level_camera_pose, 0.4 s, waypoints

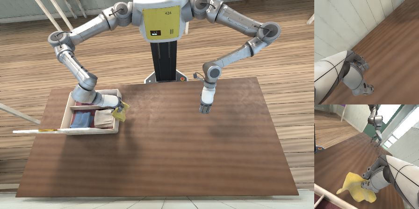R -302 812 393, 1 100 0, 100 -1 1, 0, tips 16 38 135, 26 52 135, 7 56 136, -12 51 131. L 201 891 418, 0 100 0, 16 0 99, 52, tips 13 -16 134, 25 -85 135, 7 -85 136, -12 -86 131. Base. Camera 999, -8 89 44, 100 9 0
R424703348501600500600499501000t500500500i500500500m500500500r500500500 L550723354500600500516500599052t500500500i500500500m500500500r500500500 B500500500

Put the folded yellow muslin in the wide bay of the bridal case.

R398714348512599500599488501000t503526490i495488494m499491496
